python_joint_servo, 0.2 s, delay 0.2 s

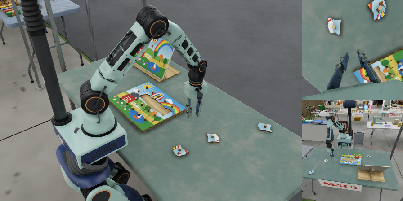R joints 22 37 16 107 -15 38 -73, 500 -76 93, 0 1 -100, -97 25 0, 35. Torso joints 330. Base. Camera -312 -888 1019, 46 66 -59, 81 -59 -3
arm.servo_j([0.387, 0.653, 0.282, 1.871, -0.268, 0.657, -1.268])
arm.gripper.move(0.035)
torso.move(0.330)
base.move(0.000, 0.000, 0.000)

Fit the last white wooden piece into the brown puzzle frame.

arm.servo_j([0.521, 0.718, 0.227, 1.725, -0.222, 0.723, -1.283])
